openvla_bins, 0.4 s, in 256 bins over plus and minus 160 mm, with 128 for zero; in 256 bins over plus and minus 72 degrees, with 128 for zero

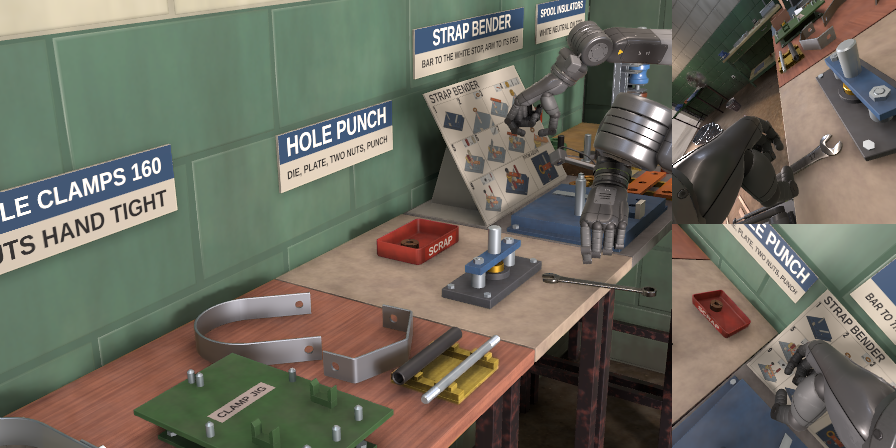R 412 -181 1735, 4 95 32, -92 -9 37, 13, tips 17 27 106, 17 67 108, 6 44 74, -9 40 66, -21 39 59. L 454 69 1469, 1 96 27, 44 -24 87, 15, tips 18 -26 106, 17 -67 108, 6 -43 74, -10 -40 66, -21 -39 60. Base. Camera 606, -4 -94 -33

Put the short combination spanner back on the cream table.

128 128 128 128 128 128 33 128 128 128 128 128 128 128 128 128 128 128 128 128 128 128 129 137 131 128 128 128 38 128 128 128 128 128 128 128 128 128 128 128 128 128 128 128 128 128 128
